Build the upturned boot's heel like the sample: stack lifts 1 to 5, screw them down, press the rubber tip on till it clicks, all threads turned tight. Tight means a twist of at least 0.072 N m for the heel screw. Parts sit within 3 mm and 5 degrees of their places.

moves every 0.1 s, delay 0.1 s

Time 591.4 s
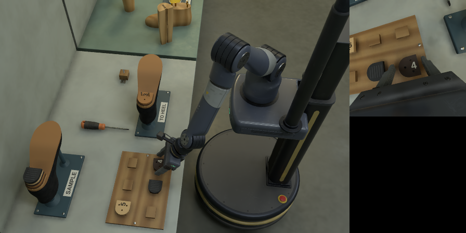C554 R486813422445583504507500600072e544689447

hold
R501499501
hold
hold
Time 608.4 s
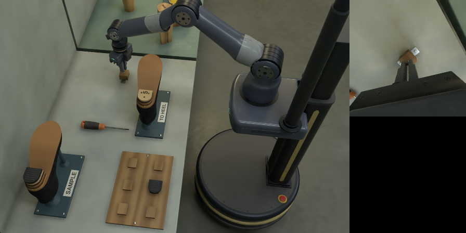C554 R443804544499600500553500585008e515706521

R502470499
R503461496
R505454491499499499500
R506450486
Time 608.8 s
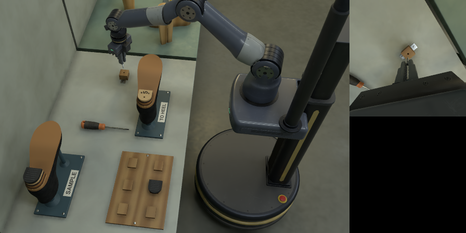C554 R444788542500600500552500585008e519697519

R507451484500498500500
R508451483
R508451483500499500500
R508451482500498500500
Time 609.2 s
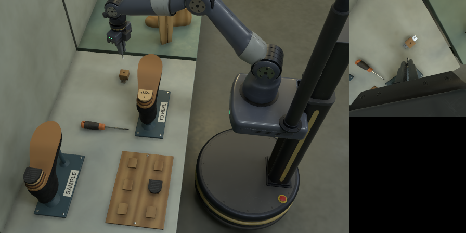C554 R447766535500600500551500586008e527687514

R509453480500497500500
R512458474499496500500
R515464466499494499500
R518476460500491499500
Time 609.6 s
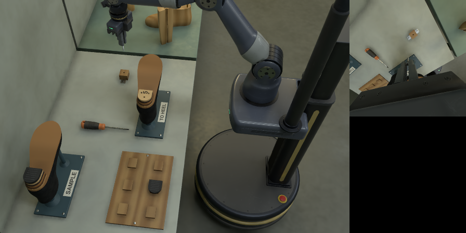C554 R452748523500600500545500589008e534678508

R519486455500489500500
R520494452500488500500
R520500451500487500500
R520503452499487500500
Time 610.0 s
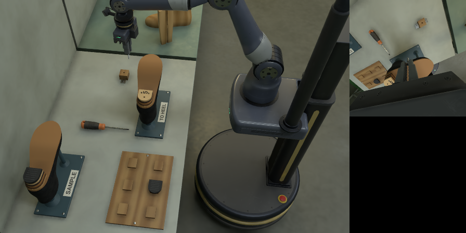C554 R460745502500600500528500596008e543671499

R520502452499487500500
R521502452500487500500
R521503453500488500500
R520502454499488500500
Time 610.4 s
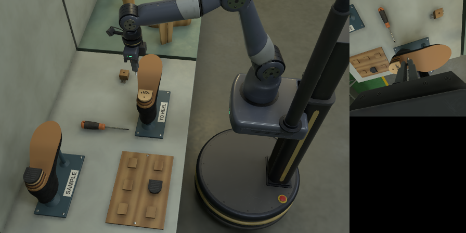C554 R468746481500600500509500600008e550667491

R517502458499489500500
R513501470500492500500
R508500482500495500500
R504500492
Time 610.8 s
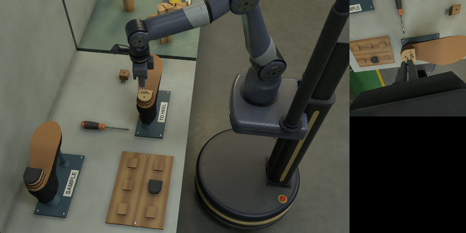C554 R474747467500600500496500600008e553666487

hold
R501499501
hold
R501500501
R501505502
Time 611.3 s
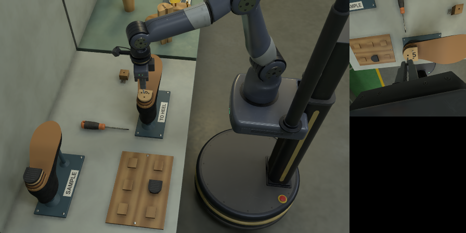C554 R474747466500600500495500600008e553666487

R501511502
R500512501
R500510501
R501508501
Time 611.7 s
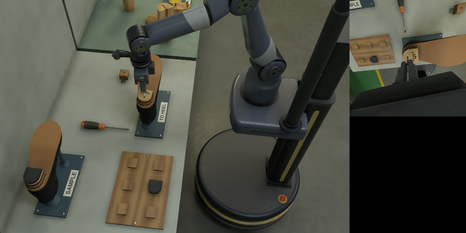C554 R474752466500600500495500600008e552667486

R501506501
hold
hold
hold
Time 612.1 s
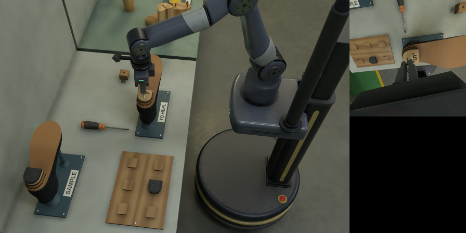C554 R474754466500600500495500600008e551667486

R501505501
R501511501
R501514501
R500513500
R501511500
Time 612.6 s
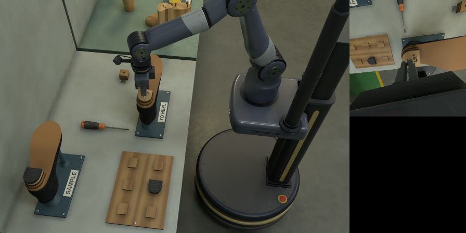C554 R474759466500600500495500600008e549668486

R501509501
R501505501
hold
hold
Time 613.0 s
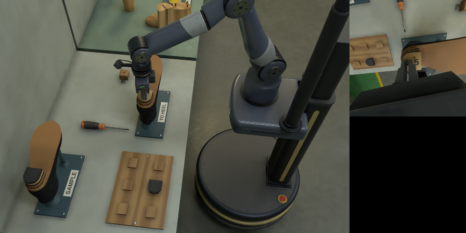C554 R474762466500600500495500600008e549669486

R500501501
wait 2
R500502501500523500500
R500502501500546500500
R500502501500555500500
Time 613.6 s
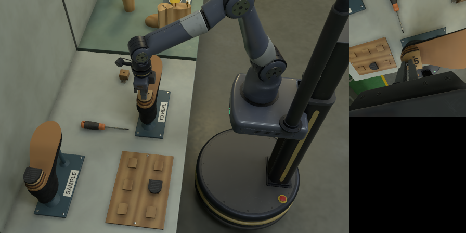C554 R474762466500600500529500596008e548669486

R500502501500556500500
R500502501499555500500
R500502502499556500500
R500501502500555499500
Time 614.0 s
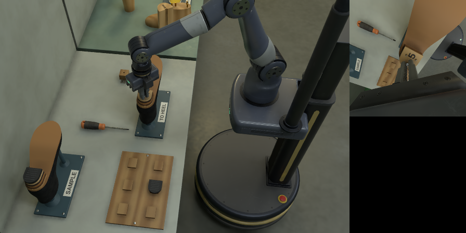C554 R474762466499600499590501543008e549669486

R500501502500555499500
R501501502500555500500
R501501502500556500500
R501501502500555499500
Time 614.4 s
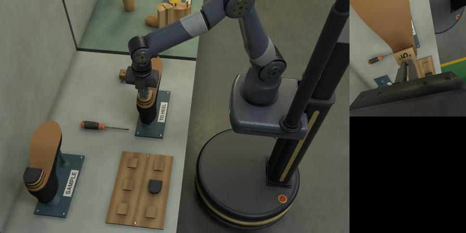C554 R474762466499600500593500462008e549669486

R501501502500556499500
R501501502500556499500
R501501502500556499500
R501501502500556499500
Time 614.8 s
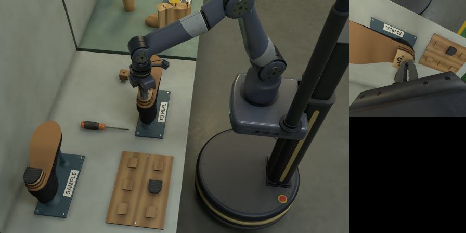C554 R474762466500600500533500406008e548669486

R501501501500555500500
R501501501500556500500
R501501501499556500500
R501501501499555500500
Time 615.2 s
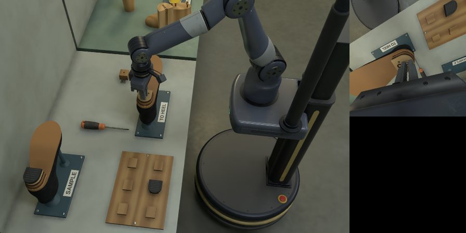C554 R474762466499600500452500412008e549669486

R501501501499556499500
R501501501499555499500
R501501501500556500500
R501501501500555500500
